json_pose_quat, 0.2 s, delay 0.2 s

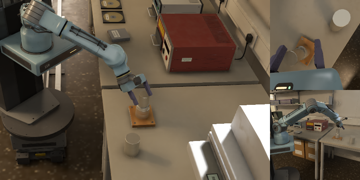R 770 -94 163, 67 -6 -74, -9 -100 0, 72. Base. Camera 1343 -964 1130, -42 63 -66, 78 62 8
{"arm": {"position": [0.770, -0.094, 0.163], "rotation": [0.017, 0.932, -0.041, 0.361], "gripper": 0.072}, "base": [0.000, 0.000, 0.000]}

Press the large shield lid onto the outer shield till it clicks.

{"arm": {"position": [0.798, -0.176, 0.137], "rotation": [0.034, 0.926, -0.087, 0.366]}}
